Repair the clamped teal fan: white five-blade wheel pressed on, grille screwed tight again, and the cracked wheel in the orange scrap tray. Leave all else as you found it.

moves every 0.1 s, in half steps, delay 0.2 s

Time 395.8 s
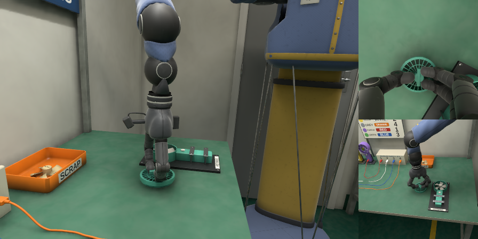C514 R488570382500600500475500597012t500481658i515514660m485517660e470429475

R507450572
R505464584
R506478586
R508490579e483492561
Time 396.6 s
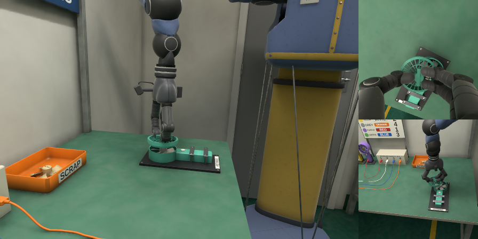C514 R490555409499600499475500597012t500481658i515514660m485517660e460421501

R502508519
R502506509
R503502503
hold
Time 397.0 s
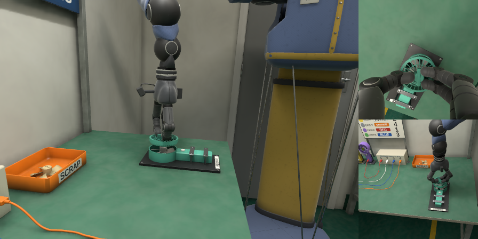C514 R490557416500600500475500597012t500481658i515514660m485517660e459422507

hold
R504506502
R504516502
R504518502
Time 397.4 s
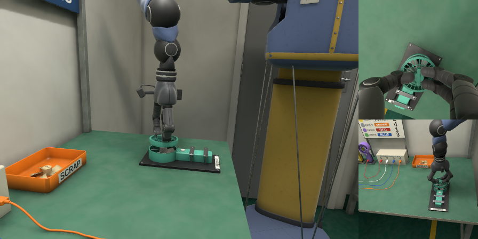C514 R490558417500600500475500597012t500481658i515514660m485517660e459422507

R503512500t500509496i500493496m500491495
R501508502t500506497i500494497m500492496
R501506502
R501504502t500507497
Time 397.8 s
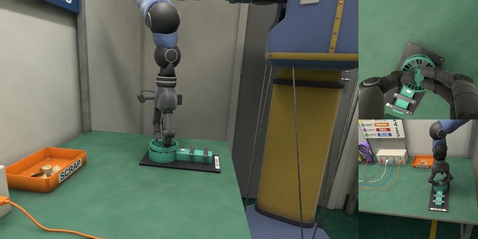C514 R491562417500600500475500597012t500481658i515514660m485517660e459424506

Rt500508496m500492496
Rt500509496i500493496m500491496
Rt500511495i500492496m500490496
R504502502500504500500t500512494i500491495m500489495
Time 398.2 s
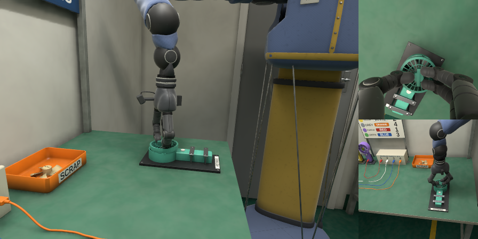C514 R490563417500600500475500597012t500481658i515513660m485517659e459424506

R501500502500522500500t500513493i500490494m500488494
R501500502498544501500e500506503
R503500503498568501500
R505500503498588501500i500489494m500488495
R505500503498596501500
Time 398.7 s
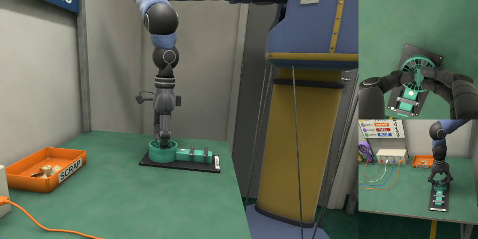C514 R490563417500600500492500600012t500481658i515514660m485517659e459425506

R505500503498598501500e501518507
R507500502500598500500
R507500502500600500500
R507500502498598501500e500518510
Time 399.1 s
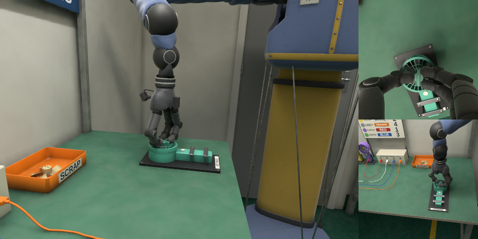C514 R490563417500600500564500576012t500481658i515513660m485517659e459429508

R507500502498598501500
R507500502498598501500
R507500502498598501500e501518507
R507500502500598500500
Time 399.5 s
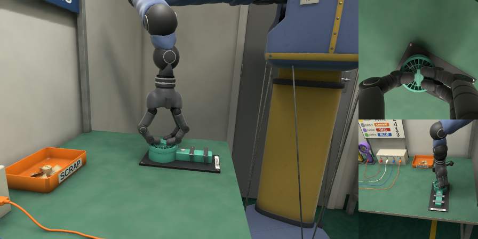C514 R490563417500600500598500522012t500481658i515513660m485517659e459432510

R507500502500598500500
R507500502498598501500e503514503
R507500502498598501500
R508500501500594500500
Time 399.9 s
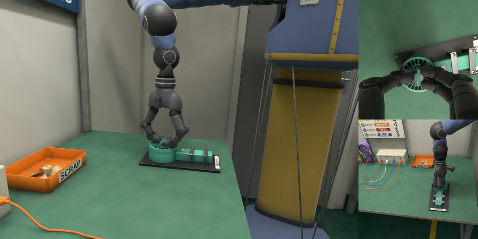C514 R490563418500600500587500450012t500480658i515513660m485517660e459435512

R508500501500584500500
R508500501500566500500
R507500502500544500500t500507496i500495497m500494497e502508499
Rt500499500i500499500m500499500
